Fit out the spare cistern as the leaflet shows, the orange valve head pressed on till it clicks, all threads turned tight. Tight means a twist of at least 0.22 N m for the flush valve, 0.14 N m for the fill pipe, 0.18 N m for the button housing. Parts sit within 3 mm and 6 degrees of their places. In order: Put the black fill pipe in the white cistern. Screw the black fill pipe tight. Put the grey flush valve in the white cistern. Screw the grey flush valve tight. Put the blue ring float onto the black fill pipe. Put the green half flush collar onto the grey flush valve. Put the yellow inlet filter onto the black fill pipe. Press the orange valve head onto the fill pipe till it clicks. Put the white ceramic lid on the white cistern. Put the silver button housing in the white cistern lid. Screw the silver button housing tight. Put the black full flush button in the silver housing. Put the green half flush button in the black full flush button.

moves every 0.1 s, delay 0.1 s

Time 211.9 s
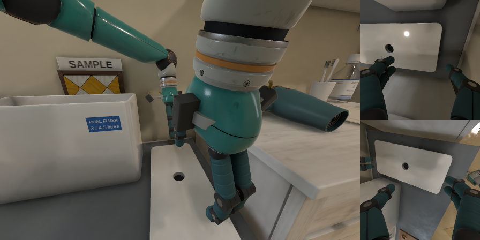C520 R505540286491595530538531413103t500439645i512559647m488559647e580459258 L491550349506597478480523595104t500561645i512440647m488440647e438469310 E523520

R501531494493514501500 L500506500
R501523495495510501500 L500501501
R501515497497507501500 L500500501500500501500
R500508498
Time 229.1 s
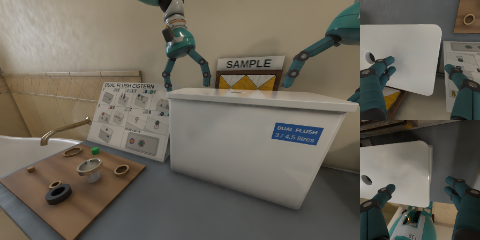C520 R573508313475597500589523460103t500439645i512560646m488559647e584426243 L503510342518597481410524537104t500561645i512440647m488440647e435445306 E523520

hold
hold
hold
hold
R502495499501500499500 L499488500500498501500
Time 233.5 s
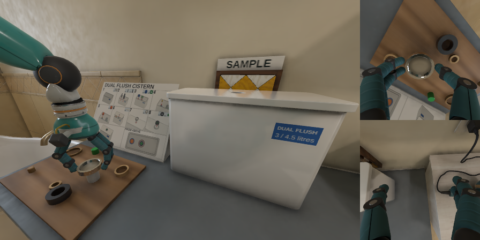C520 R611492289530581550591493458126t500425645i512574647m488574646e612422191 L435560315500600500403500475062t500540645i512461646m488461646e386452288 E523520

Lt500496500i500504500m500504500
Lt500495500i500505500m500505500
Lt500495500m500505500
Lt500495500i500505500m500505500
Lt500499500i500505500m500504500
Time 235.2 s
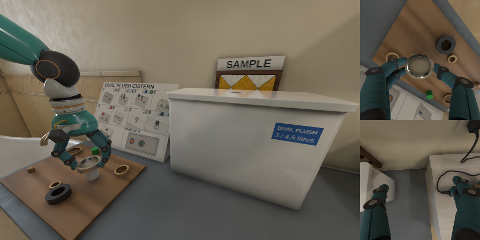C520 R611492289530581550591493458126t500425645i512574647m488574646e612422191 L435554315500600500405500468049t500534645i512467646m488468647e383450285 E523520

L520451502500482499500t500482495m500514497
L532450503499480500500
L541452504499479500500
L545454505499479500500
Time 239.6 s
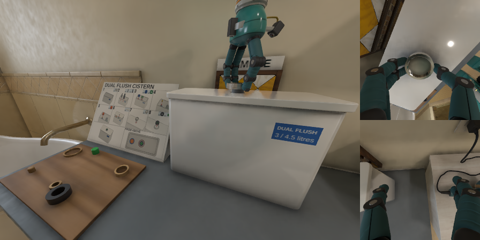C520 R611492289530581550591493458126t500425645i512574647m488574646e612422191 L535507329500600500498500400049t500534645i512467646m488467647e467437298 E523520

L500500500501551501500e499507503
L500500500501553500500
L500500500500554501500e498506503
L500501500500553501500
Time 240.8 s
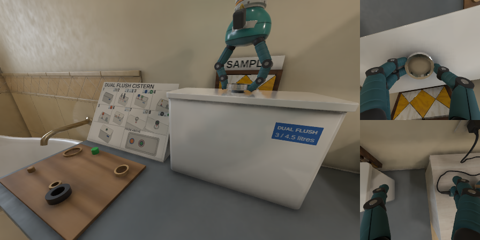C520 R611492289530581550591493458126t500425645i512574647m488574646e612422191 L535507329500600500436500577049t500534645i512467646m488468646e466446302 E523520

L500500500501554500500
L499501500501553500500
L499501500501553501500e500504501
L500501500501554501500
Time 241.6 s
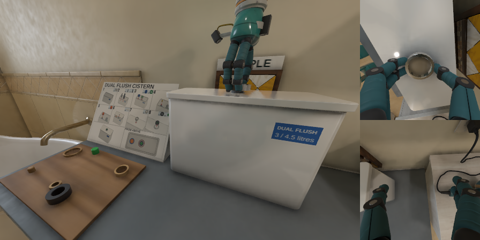C520 R611492289530581550591493458126t500425645i512574647m488574646e612421191 L535508329500600499576501566049t500534645i512467646m488468646e466450303 E523520

R500500500 L500501500501515500500t500495499i500504499m500504499
L499500501501507500500t500501500i500499500m500499500
Lt500502500i500498500m500498500
Lt500502500i500496500m500496500
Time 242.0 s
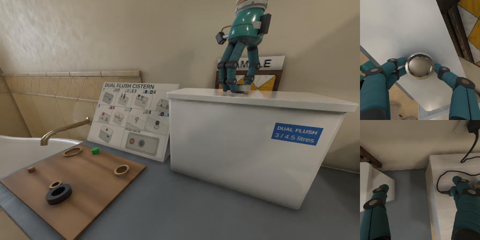C520 R611492289530581550591493458126t500425645i512574647m488574646e612422191 L535508329499600500584501553053t500537645i512466646m488467646e466451303 E523520

L500500500500500499500t500502500i500496500m500496500
Lt500502500i500497500
Li500499500
hold
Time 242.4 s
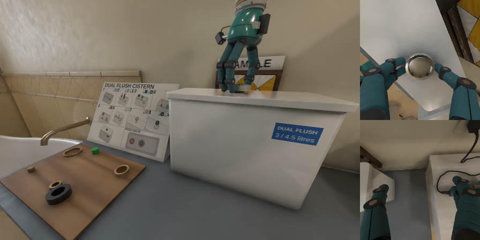C520 R611492289530581550591493458126t500425645i512574647m488574646e612422191 L535508329500600500585500553059t500539645i512463646m488463646e465451304 E523520

Lm500499500
L500500500500487500500i500499500
L500500501500465500500e501495498
L500500501499449500500
L500500500499444500500
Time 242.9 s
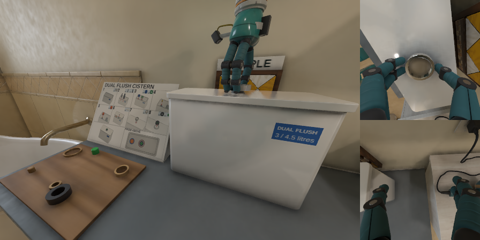C520 R611492289530581550591493458126t500425645i512574647m488574646e612421191 L535508329500600500552500585059t500539645i512462646m488462646e466450303 E523520

L500500500499444500500e500494498
L500499500500444499500
L499499500500444499500
L499500500499444500500e501494498
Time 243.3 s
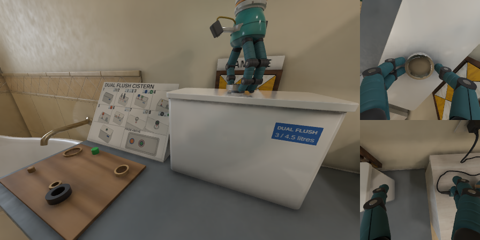C520 R611492289530581550591493458126t500425645i512574647m488574646e612422191 L535508329500600500470500595060t500539645i512462646m488462646e465448303 E523520

L500500500499444500500
L500500500500444500500
L500500499500444499500e500493497
L500499500499444499500
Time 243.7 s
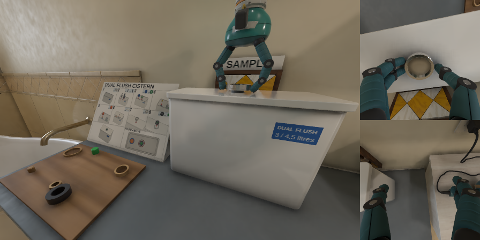C520 R611492289530581550591493458126t500425645i512574647m488574646e612422191 L535508329500600500408500539060t500539645i512462646m488462646e466445302 E523520

L499499500499444499500e501492497
L500502500499444500500
L500499500499444500500
L500499499500444499500e501491496
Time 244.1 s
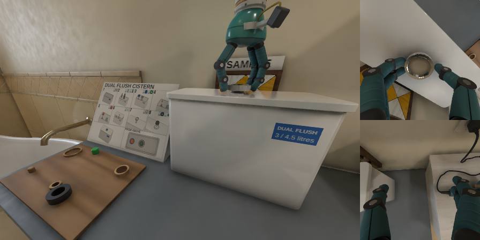C520 R611492289530581550591493458126t500425645i512574647m488574646e612421191 L535508329500600500410499456060t500539645i512462646m488462646e466442300 E523520

L500500499500444499500
L501499499499444499500
L501501500499444499500e504493496
L501500501499444500500
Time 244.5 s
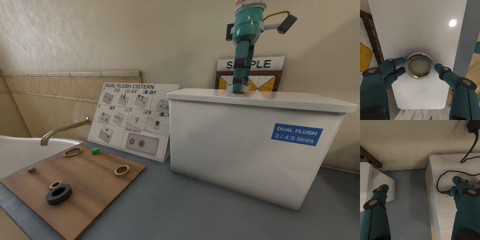C520 R611492289530581550591493458126t500425645i512574647m488574646e612422191 L535508329500600500474500403060t500539645i512462646m488462646e468439298 E523520

L500499500499444500500
L500500500500444499500e503491495
L500499500500444499500
L500499500499444499500e505491494
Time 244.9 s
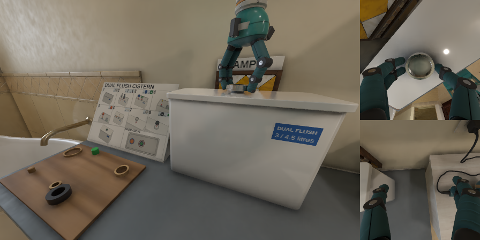C520 R611492289530581550591493458126t500425645i512574647m488574646e612422191 L535508329500600500556500417060t500539645i512462646m488462646e469436296 E523520

L501500500499444500500
L501500500500444500500
L500500501500452499500e504493494
L500499501500465499500
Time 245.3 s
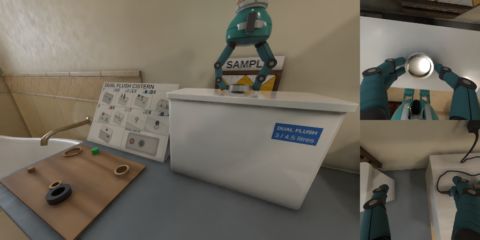C520 R611492289530581550591493458126t500425645i512574647m488574646e612422191 L535508329500600500599500483060t500539645i512462646m488462646e471433294 E523520

L500499500500479500500t500495500i500505500m500505500
L500501500499490500500
L500500500500496500500t500495500
L500500500500498500500t500499500i500500501m500501500
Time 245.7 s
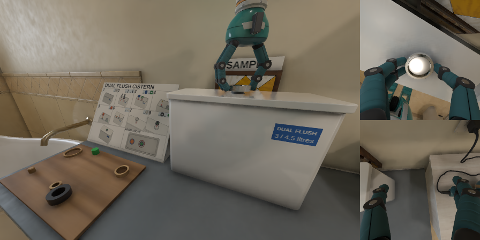C520 R611493289530581550591493458126t500425645i512574647m488574646e612422191 L535508329500600500600500504053t500536646i512466646m488465646e472432293 E523520

Lt500488498i500508499m500510499
L500500500t500476493i500518496m500519496
Lt500470490i500522494m500524494
L500500500500513500500t500475492i500518496m500520495
L500500500501535500500t500476493m500520496e497503504
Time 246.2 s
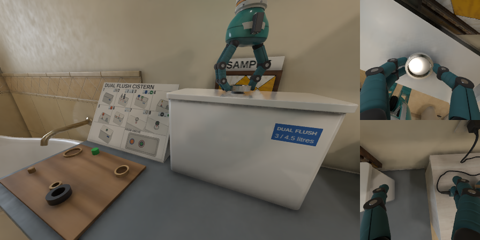C520 R611493289530581550591493458126t500425645i512574647m488574646e612421191 L535508329500600500600500502049t500533645i512467646m488466646e472433293 E523520

L499500500501550500500t500479494i500517497m500518496
L499500500501555501500t500480495i500515497m500517497
L499500500501556501500t500481495m500516497e496506506
L499500500500555501500t500482495i500514497
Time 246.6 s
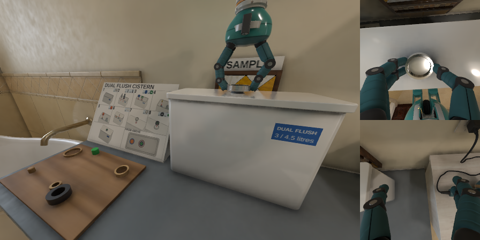C520 R611492289530581550591493458126t500425645i512574647m488574646e612422191 L536508329500600500575500434050t500533645i512467646m488466646e469435296 E523520

L499500500500555501500t500482496i500513498m500515497
L499500500501555500500t500483496e496506505
L499500500501555500500
L499500500501555501500m500514497e497506504
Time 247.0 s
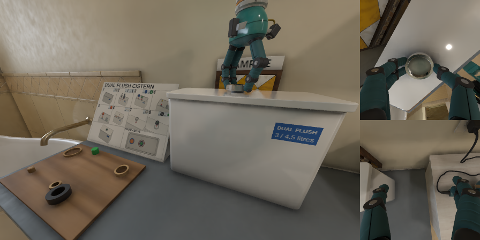C520 R611492289530581550591493458126t500425645i512574647m488574646e612421191 L535508329500600500500500400050t500534645i512467647m488466646e467438298 E523520

L499501501501556501500
L499500501501556501500e497506504
L499500501501555500500
L499501501500555500500e498506503
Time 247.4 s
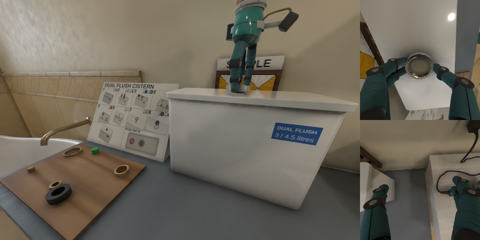C520 R611492289530581550591493458126t500425645i512574647m488574646e612422191 L535507329500600500425500434050t500534645i512467647m488466646e466441300 E523520

L499500501501555501500t500484496i500512497
L500500501501555501500
L500501501501556500500e499507503
L500501501501556500500
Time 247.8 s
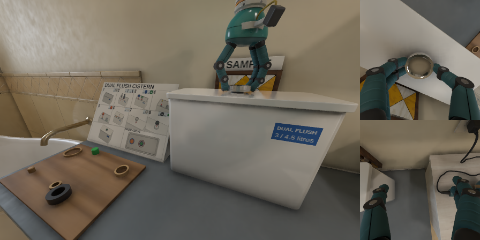C520 R611492289530581550591493458126t500425645i512574647m488574646e612421191 L535508329499600500401499511050t500533645i512467646m488466646e466445301 E523520

L500500501501555500500
L500501501500555501500e500505502
L500501500500555501500
L501500500501556500500t500483496i500514497m500515497
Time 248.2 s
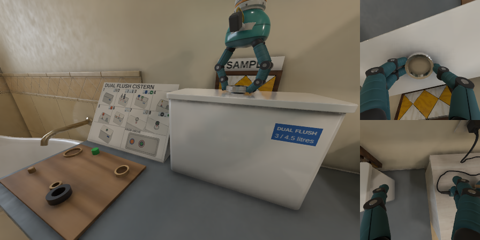C520 R611492289530581550591493458126t500425645i512574647m488574646e612422191 L535508329500600500443500582050t500533645i512467646m488466646e466447302 E523520

L500500500500556500500e499504501
L500501500500555501500
L501501500501555501500
L500500499501556500500e499504502
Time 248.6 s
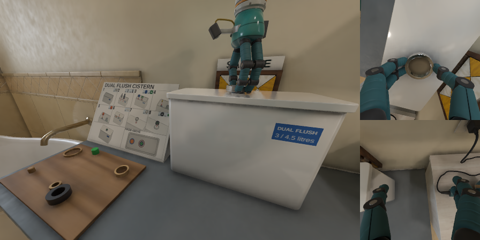C520 R611492289530581550591493458126t500425645i512574647m488574646e612422191 L535508329499600500523500597050t500533645i512467646m488466646e466450303 E523520

L500500499500548500500
L500501499500534500500
L500501499500521500500t500491498i500506499m500508499
L500500500500511500500t500499500i500500501m500500501
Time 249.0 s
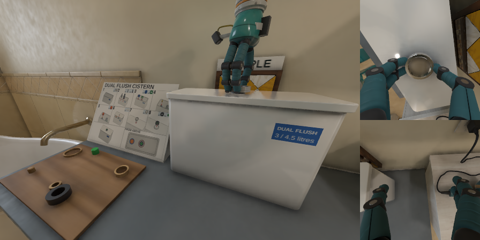C520 R611492289530581550591493458126t500425645i512574647m488574646e612421191 L535508329500600500576500565050t500534645i512467646m488467646e466451303 E523520

L500500500500505500500t500501500i500498500m500498500
Lt500502500i500497500m500497500
Lt500503500i500497500m500497500
Lm500497500
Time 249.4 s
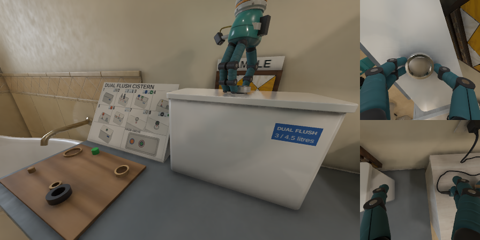C520 R611492289530581550591493458126t500425645i512574647m488574646e612421191 L535508329500600500580500559057t500537645i512464647m488463647e466452303 E523520

Li500498500m500499500
L500500500500487500500t500501500e500495499
L500500500500465500500
L500499500500450500500
L500499500500445499500e499495499
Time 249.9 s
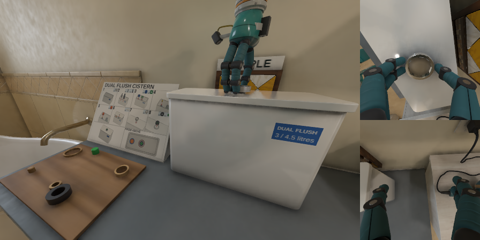C520 R611492289530581550591493458126t500425645i512574647m488574646e612422191 L535508329500600500555500583059t500539645i512463647m488462647e466450303 E523520

L500500500500444499500
L499500500499445500500e500494498
L499500500499445500500
L500499501500444499500
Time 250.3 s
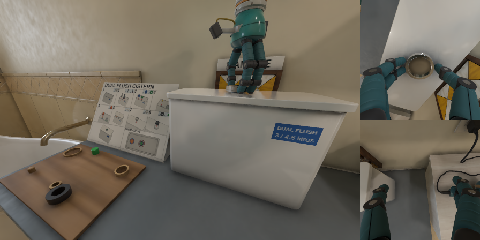C520 R611492289530581550591493458126t500425645i512574647m488574646e612422191 L535508329500600500474500597059t500539645i512463647m488462647e466447302 E523520

L500499500499444499500e500493498
L499500500499445499500
L500500500499445500500
L500500499499445500500e502494497
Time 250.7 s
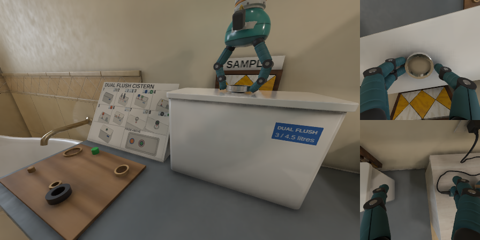C520 R611492289530581550591493458126t500425645i512574647m488574646e612422191 L535508329500600500411500545059t500539645i512462647m488462647e466445302 E523520

L500500499500444500500
L500499500500444499500
L500500500499445499500e501493496
L500500500499445499500
